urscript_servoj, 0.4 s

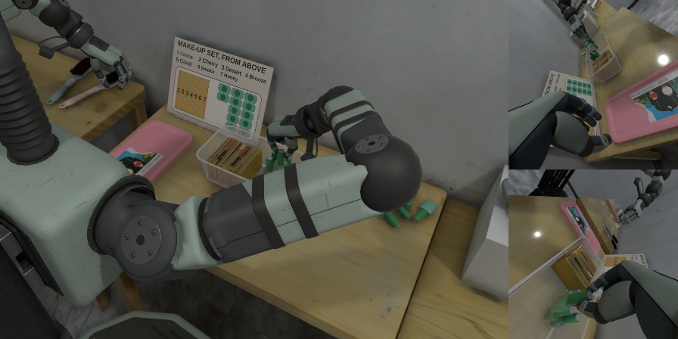R joints 130 51 44 109 25 -34 -113, 466 -156 132, 15 9 -98, -5 100 8, 4, tips 13 27 104, 13 49 106, 6 37 55, -8 35 49. L joints 140 80 59 119 65 -28 -102, 399 281 174, 1 0 -100, -47 88 -1, 23, tips 12 -22 104, 18 -57 105, 4 -57 106, -11 -57 102. Torso joints 618. Base. Camera -146 -520 795, 57 41 -71, 57 -82 -1
servoj([2.2617, 0.8835, 0.7687, 1.8981, 0.4357, -0.5918, -1.9777]) # right
rq_move(242) # right
set_thumb([0.013, 0.027, 0.104]) # right
set_index([0.013, 0.049, 0.106]) # right
set_middle([0.006, 0.037, 0.055]) # right
set_ring([-0.008, 0.035, 0.049]) # right
servoj([2.4487, 1.3961, 1.0336, 2.0816, 1.1284, -0.4971, -1.7782]) # left
rq_move(183) # left
set_thumb([0.012, -0.022, 0.104]) # left
set_index([0.018, -0.057, 0.105]) # left
set_middle([0.004, -0.057, 0.106]) # left
set_ring([-0.011, -0.057, 0.102]) # left
set_torso([0.618])
set_base([0.000, 0.000, 0.0000])

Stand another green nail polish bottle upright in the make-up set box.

servoj([2.1559, 0.8620, 0.7335, 1.8787, 0.3635, -0.5283, -2.0289]) # right
rq_move(255) # right
set_thumb([0.014, 0.033, 0.102]) # right
set_index([0.014, 0.043, 0.104]) # right
set_ring([-0.008, 0.035, 0.048]) # right
rq_move(182) # left
set_thumb([0.013, -0.021, 0.104]) # left
set_ring([-0.011, -0.056, 0.102]) # left
set_base([0.000, 0.000, 0.0002])
